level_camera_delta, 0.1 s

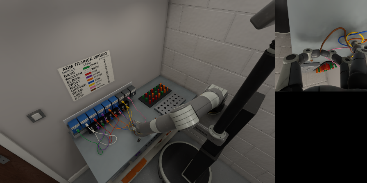R 36 1038 635, 6 85 52, -89 -19 42, 0, tips 0 -14 157, 30 103 173, 0 7 161, -30 103 173. Base. Camera 1084, -1 67 74, 100 2 0

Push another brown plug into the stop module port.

R500500500500500500526t500487501i500518488m500517499r500518488 B500500500
